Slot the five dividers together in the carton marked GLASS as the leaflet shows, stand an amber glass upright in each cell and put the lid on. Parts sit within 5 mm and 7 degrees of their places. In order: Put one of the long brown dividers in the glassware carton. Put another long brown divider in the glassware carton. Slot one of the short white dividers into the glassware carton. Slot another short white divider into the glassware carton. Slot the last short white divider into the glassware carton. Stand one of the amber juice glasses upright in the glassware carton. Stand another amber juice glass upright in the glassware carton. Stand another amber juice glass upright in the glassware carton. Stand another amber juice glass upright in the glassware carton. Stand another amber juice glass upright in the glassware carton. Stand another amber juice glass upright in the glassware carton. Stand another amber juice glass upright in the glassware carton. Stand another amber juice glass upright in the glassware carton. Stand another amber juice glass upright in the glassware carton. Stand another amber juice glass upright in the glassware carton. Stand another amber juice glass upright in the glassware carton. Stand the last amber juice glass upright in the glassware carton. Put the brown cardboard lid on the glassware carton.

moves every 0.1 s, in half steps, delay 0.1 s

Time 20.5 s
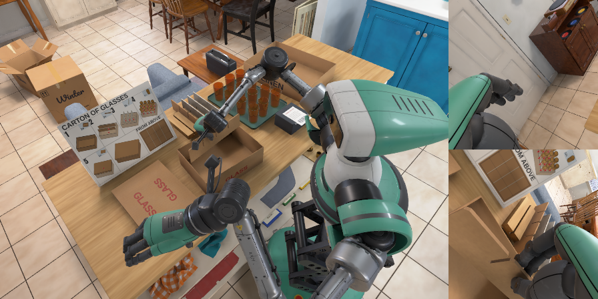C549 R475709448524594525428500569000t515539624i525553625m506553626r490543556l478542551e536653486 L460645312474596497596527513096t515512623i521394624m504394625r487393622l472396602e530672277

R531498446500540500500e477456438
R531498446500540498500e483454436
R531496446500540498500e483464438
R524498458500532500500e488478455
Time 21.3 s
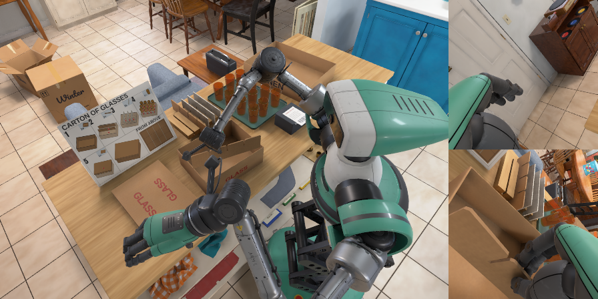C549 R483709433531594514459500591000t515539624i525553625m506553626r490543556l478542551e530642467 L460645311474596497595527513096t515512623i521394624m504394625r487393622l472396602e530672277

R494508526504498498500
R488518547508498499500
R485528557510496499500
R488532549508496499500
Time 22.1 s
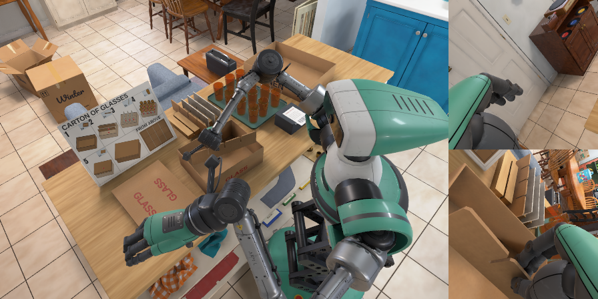C549 R480719444532592521456495590000t515539624i525553625m506553626r490543556l478542551e529646471 L460645312474596497595527513096t515512623i521394624m504394625r487393622l472396602e530672277

R507514491500468500500
R507512491498468502500
R506508495498480500500
R502506498500492500500
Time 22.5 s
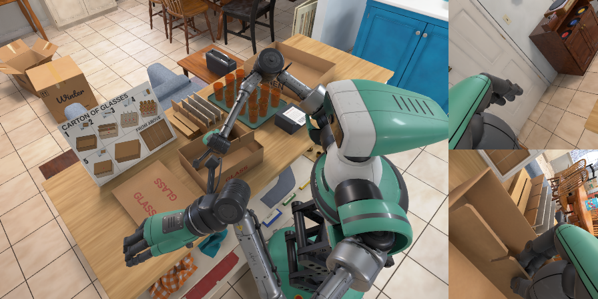C549 R481722442527593527439495579000t516539624i525553625m505552625r490543556l478542551e530646473 L460645311474596497596527513096t515512623i521394624m504394625r487393622l472396602e530672277

R500512500
R500524500
R502532500
R502534500
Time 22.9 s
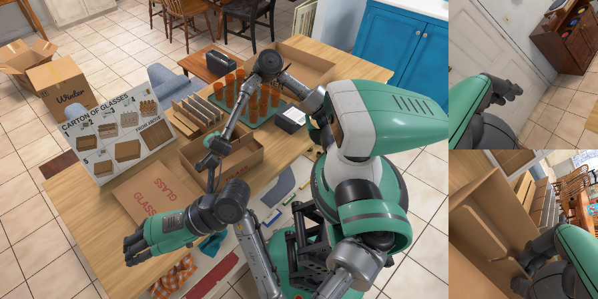C549 R481725443526592528438494578000t516539624i525553625m505552625r490543556l478542551e530647473 L460645311474596497596527513096t515512623i521394624m504394625r487393622l472396602e530672277

R502538500
R500544500e487516491
R500546500e487514489
R500544500
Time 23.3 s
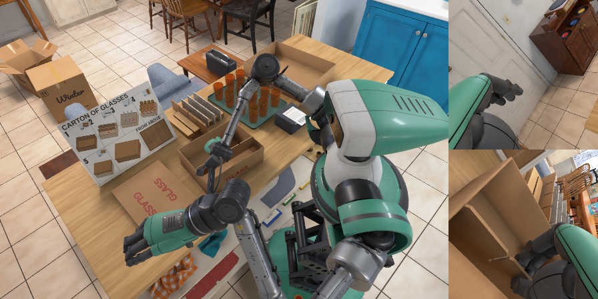C549 R481734443526592528438494578000t516539624i525553625m505552625r490543556l478542551e528650472 L460645312474596497595527513096t515512623i521394624m504394625r487393622l472396602e530672277

R500534500i496490496m500490495
R500528500
R500514500
hold
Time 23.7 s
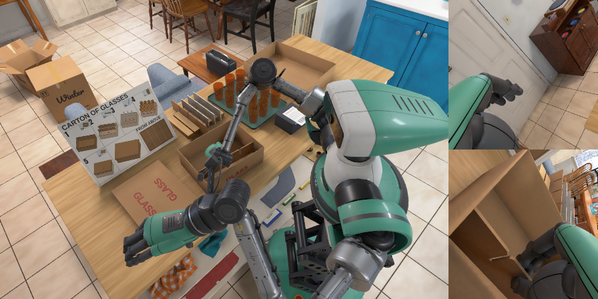C549 R481741442526592528438494578000t516539624i523553625m506552625r490543556l478542551e525654470 L460645311474596497595527513096t515512623i521394624m504394625r487393622l472396602e530672277

hold
hold
hold
R502502500496490500500
R504504498492482499500t501514495i499492497m499493497e512506525
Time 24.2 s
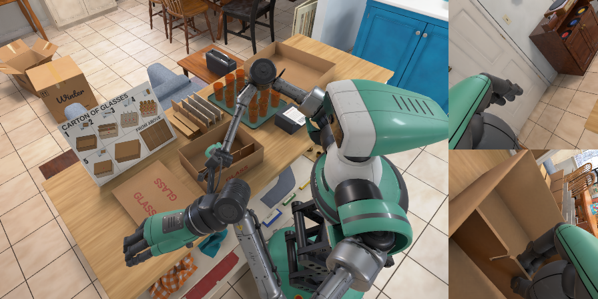C549 R481741442526592528437494578000t516539624i523554625m506552625r490543556l478542551e525654470 L460645311474596497595527513096t515512623i521394624m504394625r487393622l472396602e530672277

R504504498494484499500t500505499i500497499m500498499
R504504500t500499500i500501500m500501500
Rt500499500
Rt500499500i499502500m500502500
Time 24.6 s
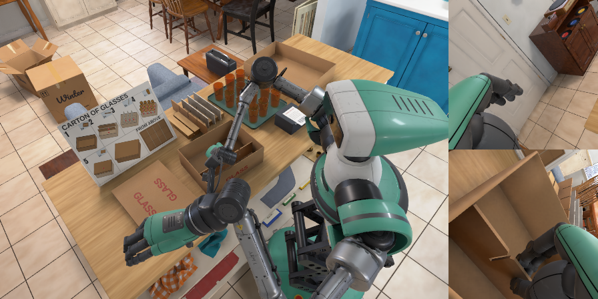C549 R482742442524593527431497572001t516537624i523555626m506553626r490543556l478542551e527655474 L460645312474596497595527513096t515512623i521394624m504394625r487393622l472396602e530672277

Rt500498500i499502500m500502500
hold
Rt500493500i500507500m500509500r500498502l500499502
Rt500493500i501508500m500510500r500499504l500499503
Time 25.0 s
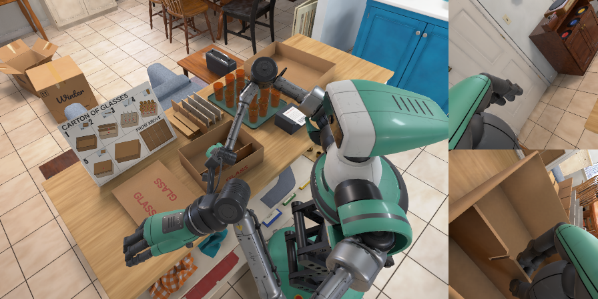C549 R482742442524593527431497572006t516535624i522557626m506556626r490543556l478542551e527655474 L460645311474596497596527513096t515512623i521394624m504394625r487393622l472396602e530672277

Ri501507500r500498507l501497504
Rl501499505
Ri501501500r500500504
Rr500500502l500500503
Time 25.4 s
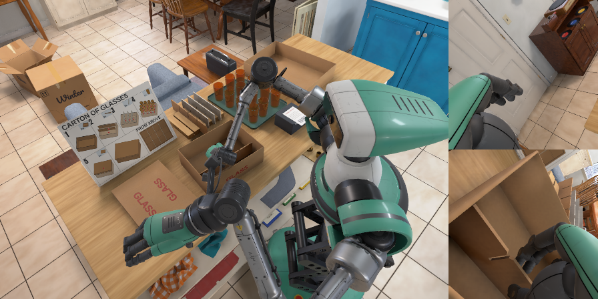C549 R482742442524593527431497572021t516529624i523565626m506565626r490541563l478539556e527655474 L460645311474596497596527513096t515512623i521394624m504394625r487393622l472396602e530672277

Rt499499500r500500502
Rl500500502
Rr500500502
Rr500499501
hold
R500486500
R500464500
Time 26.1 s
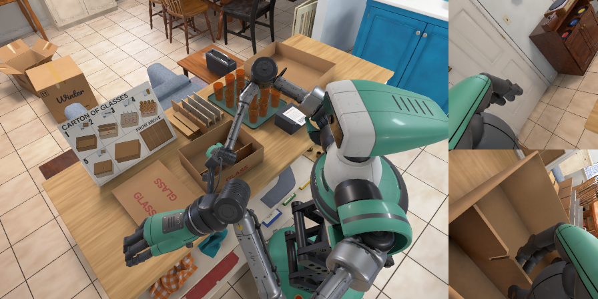C549 R482742442524593527431497572022t515528624i524565626m506565626r490540566l478539559e527655474 L460645311474596497596527513096t515512623i521394624m504394625r487393622l472396602e530672277

R500436500
R498414502
R497414510500498500500
R492430519500492500500
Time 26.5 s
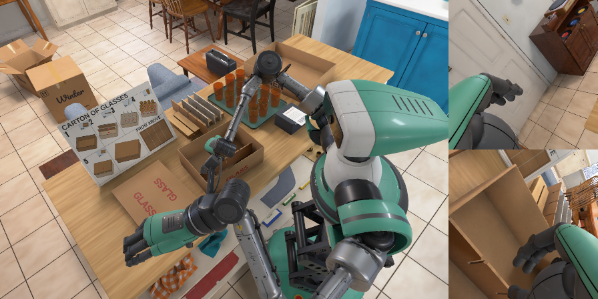C549 R482728442524593527431497572022t515528624i524565626m506565626r490540566l478539559e530650476 L460645311474596497596527513096t515512623i521394624m504394625r487393622l472396602e530672277

R485454533500482498500e534480529
R478474544500470498500e538496543
R475486552500464498500e541522560
R475496558498462500500e546546572
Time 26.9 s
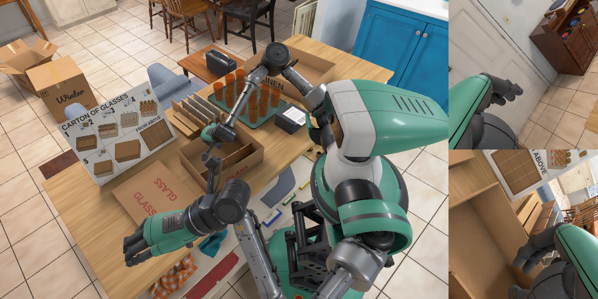C549 R478720450520593530421498561022t515528624i524565626m506565626r490540566l478539559e537647482 L460645311474596497595527513096t515512623i521394624m504394625r487393622l472396602e530672277

R474498564498460500500e552550571
R472500564500460500500e553554565
R473500562500460500500e555548557
R472500564500462500500
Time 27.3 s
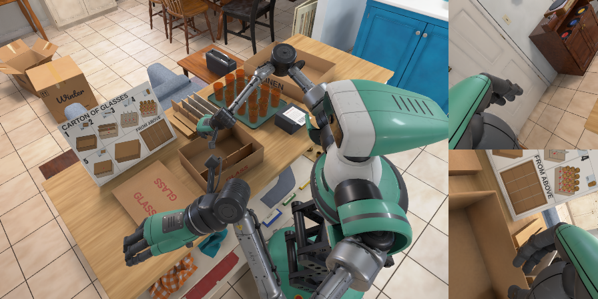C549 R472719462512593534407499537022t515528624i524565626m506565626r490540566l478539559e547656496 L460645312474596497596527513096t515512623i521394624m504394625r487393622l472396602e530672277

R472498564500462500500
R474498564498462500500
R472498564498460502500
R472498564498460502500
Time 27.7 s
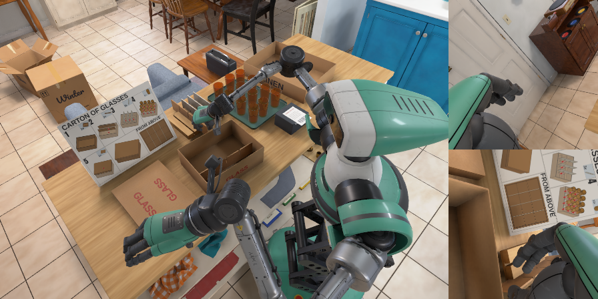C549 R466719475503593535401500511022t515528624i524565626m506565626r490540566l478539559e557663504 L460645311474596497595527513096t515512623i521394624m504394625r487393622l472396602e530672277

R472498564500460500500
R472498564500462500500
R472498564500462500500
R472500564498462500500
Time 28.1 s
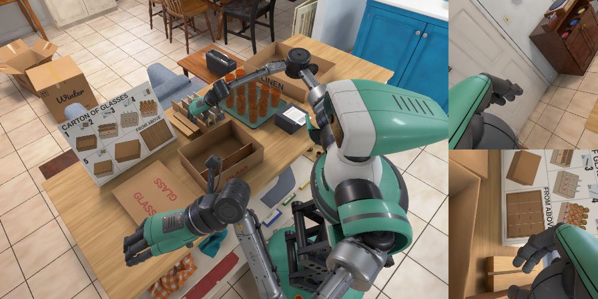C549 R460719488494594535401500483022t515528624i524565626m506565626r490540566l478539559e564668508 L460645311474596497595527513096t515512623i521394624m504394625r487393622l472396602e530672277

R472500564498460500500
R472498566500460500500
R472498566500460500500
R472498566500460500500
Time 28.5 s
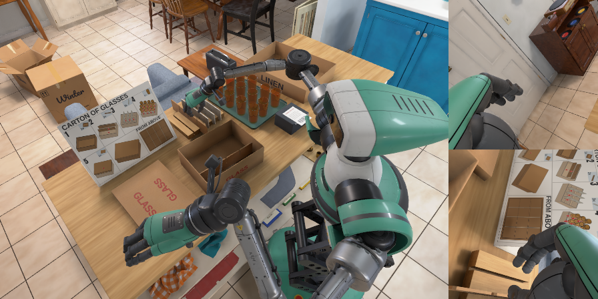C549 R454719501485594531410500457022t515528624i524565626m506565626r490540566l478539559e565670509 L460645312474596497595527513096t515512623i521394624m504394625r487393622l472396602e530672277

R472500564500462500500
R473498562500462500500
R478498546500470500500
R488498523
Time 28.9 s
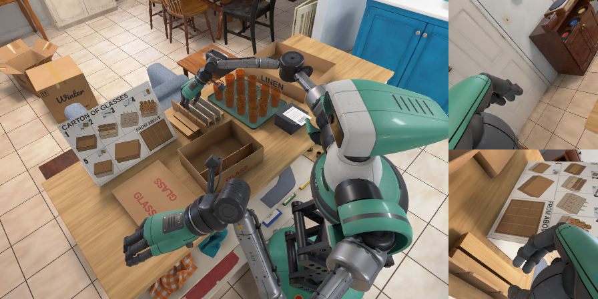C549 R448719513478594526424500435022t515528624i524565626m506565626r490540566l478539559e558671506 L460645312474596497595527513096t515512623i521394624m504394625r487393622l472396602e530672277

R497498506
hold
hold
R502534500500498500500
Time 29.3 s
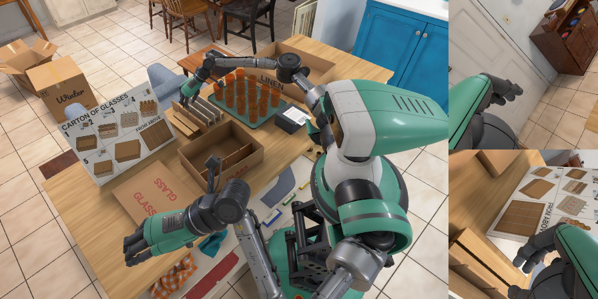C549 R447718515477594525426500432022t515528624i524565626m506565626r490540566l478539559e555671505 L460645311474596497595527513096t515512623i521394624m504394625r487393622l472396602e530672277

R500568500
R502590502
R500584500t500502500i500496500m500496500
R502572500t500505500i500494500m500494500e494516497
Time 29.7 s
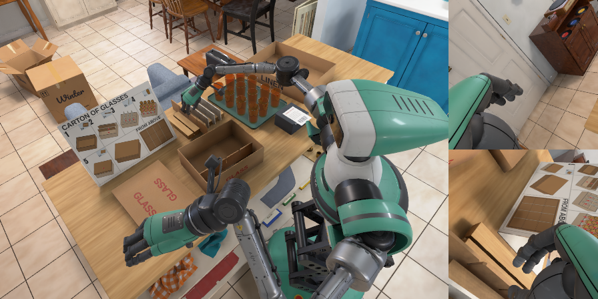C549 R447731515477594525427500432022t515528624i524565626m506565626r490540566l478539559e555675505 L460645312474596497596527513096t515512623i521394624m504394625r487393622l472396602e530672277

R502552498i500494499
R500526500t500504500i500494499m500494499
R500510500t500504500i500495500m500494500
Rt500504500m500495500
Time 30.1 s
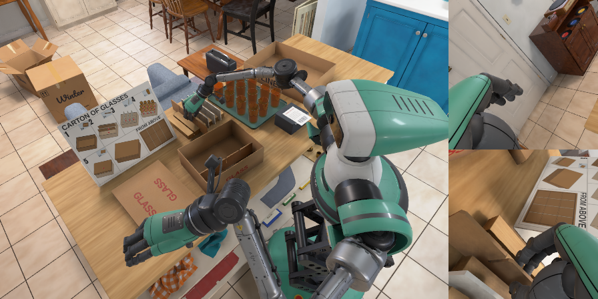C549 R447741515477594525427500432009t515533624i524557625m506557625r490540566l478539559e554677504 L460645311474596497596527513096t515512623i521394624m504394625r487393622l472396602e530672277

Rt500504500i500496500m500495500
Rt500504500i500495500m500496500
Rt500501500i500498500m500499500
Rt501508497i499497498m499496497r500500499l501500499
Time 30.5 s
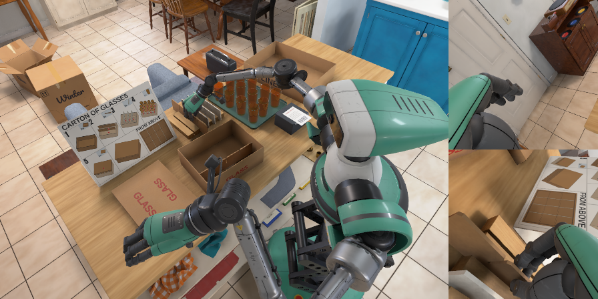C549 R447741515477594525427500432001t515536625i524553626m507553626r490540566l478539559e554678504 L460645311474596497595527513096t515512623i521394624m504394625r487393622l472396602e530672277

R500498500t502516494i498494497m499493496r500500497l501500497
R500490500t502520492i497492496m499491495
R500474500r500500497l501500497
R500454500i498491496m499490495r500500497
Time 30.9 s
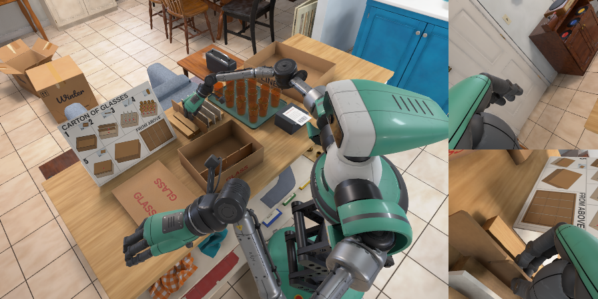C549 R447740515477594525427500432000t515538624i523553625m506552625r490540563l479539557e554677504 L460645312474596497596527513096t515512623i521394624m504394625r487393622l472396602e530672277

R500434500l500500498
R500416498r500500497l500500498
R502400498
R505402490500502500500m501491495r500501497l500501498e512468503
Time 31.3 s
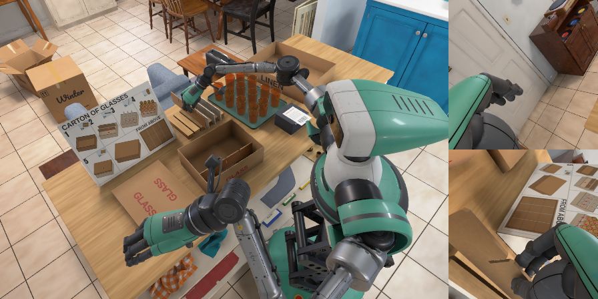C549 R447726515477594525427500432000t515538624i524552625m505552625r490540560l479540554e555674505 L460645312474596497596527513096t515512623i521394624m504394625r487393622l472396602e530672277

R508422481500508500500e518472502
R513448467500518500500e526478506
R518470457500530500500r499501499l500501499
R520484450500538500500
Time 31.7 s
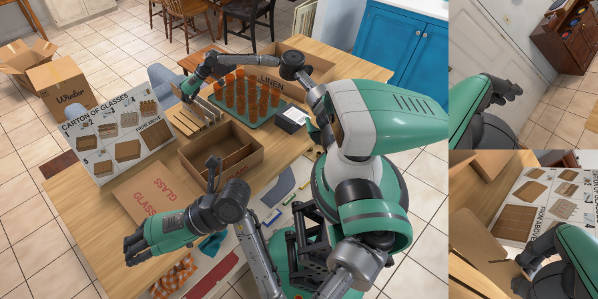C549 R449712510479594527421500438000t515538624i524552625m507552625r490541557l479541552e559669506 L460645311474596497595527513096t515512623i521394624m504394625r487393622l472396602e530672277

R521490442500540500500
R523496438500540500500i498492497r500501499l500501499
R526498436500540500500
R526498436500540500500
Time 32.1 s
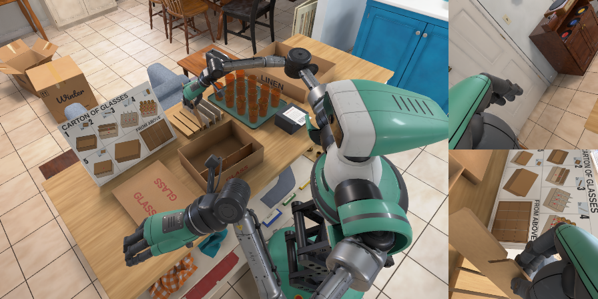C549 R454710499487594532407500462000t515538624i524553625m507552625r490542556l478542551e564668508 L460645312474596497596527513096t515512623i521394624m504394625r487393622l472396602e530672277

R526500436500542500500
R523500438500542498500
R523500438498542498500
R523498438498540500500e471472484
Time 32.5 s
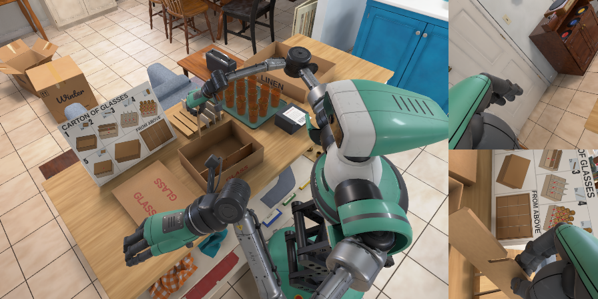C549 R460710487497594534401500490000t515538624i524553625m507552625r490542556l478542551e564666507 L460645312474596497596527513096t515512623i521394624m504394625r487393622l472396602e530672277

R525498438500540500500
R525496438502540500500
R526498436500542498500
R523500438500542498500
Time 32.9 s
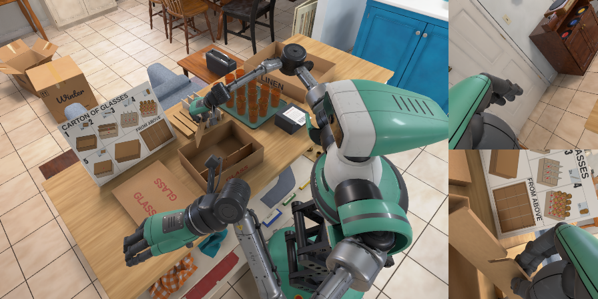C549 R465710474506594534402499518000t515538624i524553625m507552625r490542556l478542551e558661504 L460645311474596497595527513096t515512623i521394624m504394625r487393622l472396602e530672277

R523500438500540498500
R525498438500540500500e451468458
R525498438500540500500
R525498440500542500500
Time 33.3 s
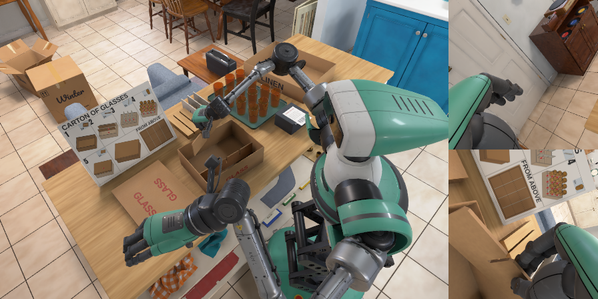C549 R471710462515594531411500545000t515538624i524553625m507552625r490542556l478542551e548656497 L460645312474596496596527513096t515512623i521394624m504394625r487393622l472396602e530672277

R525498438500542498500
R525498440500540498500
R525498440500540498500e457482444
R525498440500540500500e465466437
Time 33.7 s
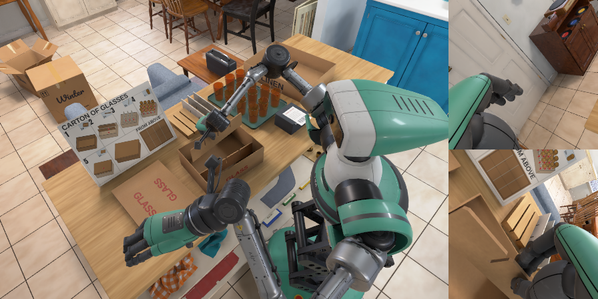C549 R476709449523594525427500568000t515538624i524553625m507552625r490542556l478542551e538652487 L460645311474596497596527513096t515512623i521394624m504394625r487393622l472396602e530672277

R525498438500540500500e470458429
R525496440500540500500e474462430
R525498442500540498500e478468432
R520498456500532500500e486474447
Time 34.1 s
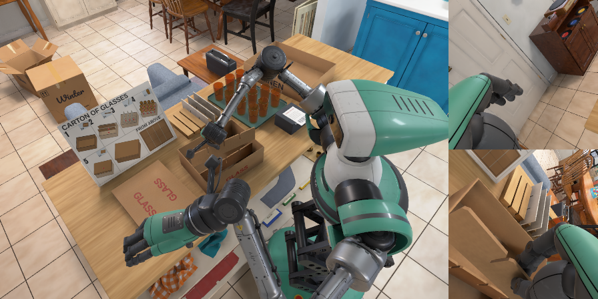C549 R482709436529594518449500586000t515538624i524553625m507552625r490542556l478542551e532645473 L460645311474596497595527513096t515512623i521394624m504394625r487393622l472396602e530672277

R510500477e494486471
R503498494498504500500
hold
hold
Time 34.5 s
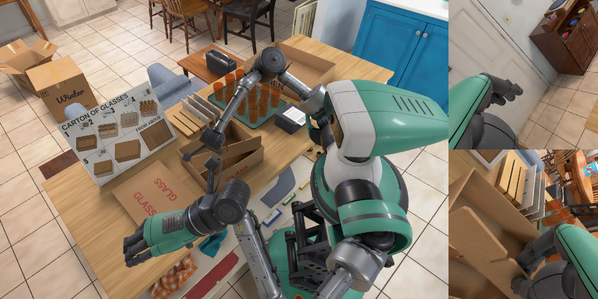C549 R484709432531594514459500591000t515538624i524553625m507552625r490542556l478542551e530641466 L460645311474596497596527513096t515512623i521394624m504394625r487393622l472396602e530672277

hold
hold
R485504529502500500500
R469510562504498500500
R458514589504496500500
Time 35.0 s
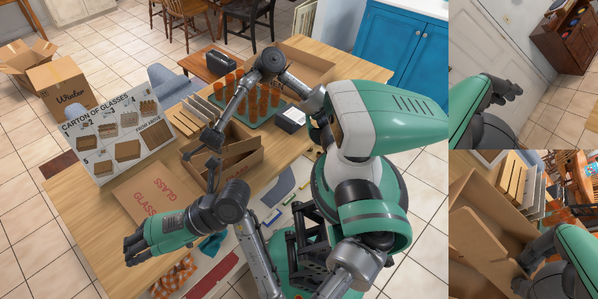C549 R483709433531594514458500591000t515538624i524553625m507552625r490542556l478542551e530642467 L460645311474596497595527513096t515512623i521394624m504394625r487393622l472396602e530672277

R454514594504494500500e513512535
R456516593504494502500e513510531
R461516579
R475528552502496502500
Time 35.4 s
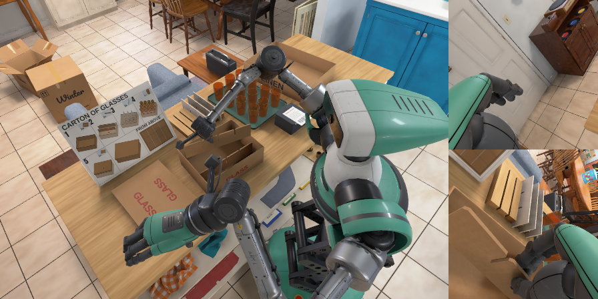C549 R474712452531594518456498590000t515538624i524553625m507552625r490542556l478542551e532644474 L460645312474596497596527513096t515512623i521394624m504394625r487393622l472396602e530672277

R488538527502496500500
R497538506502488500500
R503526494500480502500
R507518489500470502500
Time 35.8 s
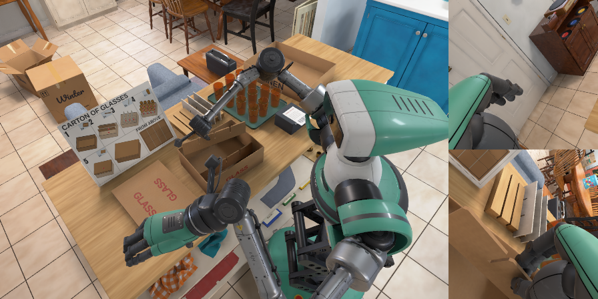C549 R470719459530593520452497588000t515538624i524553625m507552625r490542556l478542551e532648477 L460645312474596497596527513096t515512623i521394624m504394625r487393622l472396602e530672277

R509514489500466500500
R505508492500476500500
R502506496
R500512500e495518508
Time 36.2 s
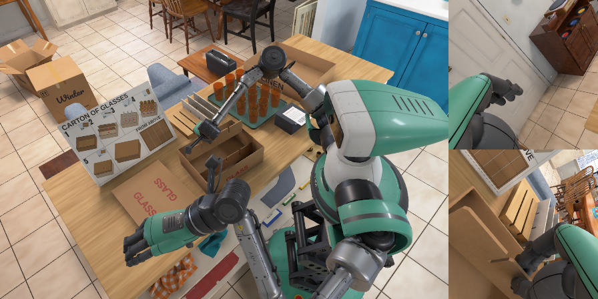C549 R471722457525593525436496577000t515538624i524553625m507552625r490542556l478542551e534648480 L460645311474596497595527513096t515512623i521394624m504394625r487393622l472396602e530672277

R500524500e493522507
R500532502e492520503
R500534500e490518499
R500538500e490530505
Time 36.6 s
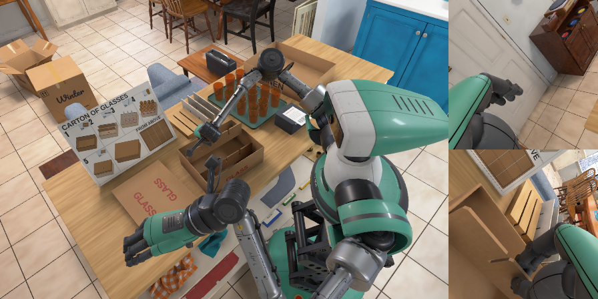C549 R471726457525594525435496576000t515538624i524553625m507552625r490542556l478542551e533651481 L460645311474596497596527513096t515512623i521394624m504394625r487393622l472396602e530672277

R500544498e489536507
R502548500
R500544500
R500534500
